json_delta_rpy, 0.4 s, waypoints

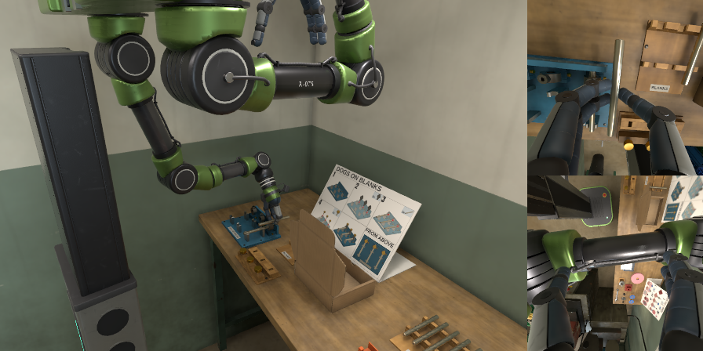R 261 -219 1630, 0 0 -100, 100 0 0, 126, tips 0 -75 146, 12 74 147, -12 74 147. L 556 183 949, 14 -2 -99, -14 -99 0, 6, tips 0 12 145, 12 -12 147, -12 -11 147. Base. Camera -189 -737 1642, 55 74 -39, 80 -60 0

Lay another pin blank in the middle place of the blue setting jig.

{"right": {"position": {"x": -0.2, "y": -0.2, "z": 0.0}}, "left": {"position": {"x": -48.2, "y": 100.4, "z": -3.0}, "rotation": {"roll": 0.3, "pitch": 0.2, "yaw": 0.0}, "grip": 0.00, "thumb": {"thumb_x": 0.0, "thumb_y": -11.9, "thumb_z": -5.4}, "index": {"index_x": 0.0, "index_y": 10.4, "index_z": -3.8}, "middle": {"middle_x": 0.0, "middle_y": 10.8, "middle_z": -4.7}}, "base": {"forward": 0.0, "left": -0.2, "turn_left": 0.0}}
